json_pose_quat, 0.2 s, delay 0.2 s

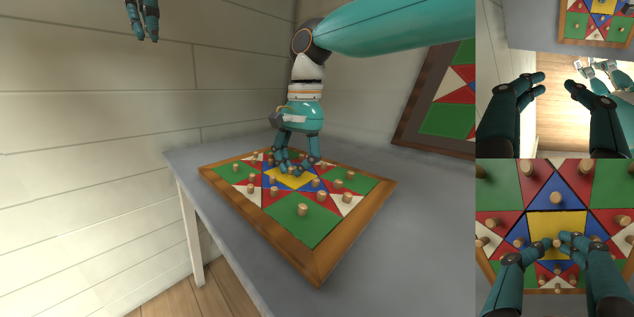R 529 70 40, 0 -1 -100, 43 90 -1, 10, tips 0 -14 146, 12 13 147, -12 13 147. L 418 322 302, 0 0 -100, -44 -90 0, 29, tips 0 24 146, 12 -23 147, -12 -22 147. Base. Camera 184 41 209, 82 40 -41, 44 -90 0
{"right": {"position": [0.529, 0.070, 0.040], "rotation": [0.002, -0.221, -0.975, 0.004], "gripper": 0.010, "thumb": [0.000, -0.014, 0.146], "index": [0.012, 0.013, 0.147], "middle": [-0.012, 0.013, 0.147]}, "left": {"position": [0.418, 0.322, 0.302], "rotation": [0.001, 0.974, -0.227, 0.002], "gripper": 0.029, "thumb": [0.000, 0.024, 0.146], "index": [0.012, -0.023, 0.147], "middle": [-0.012, -0.022, 0.147]}, "base": [0.000, 0.000, 0.000]}

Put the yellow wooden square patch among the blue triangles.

{"right": {"position": [0.530, 0.074, 0.080], "gripper": 0.068, "thumb": [0.000, -0.045, 0.146], "index": [0.012, 0.046, 0.147], "middle": [-0.012, 0.044, 0.147]}, "left": {"position": [0.418, 0.323, 0.302]}}
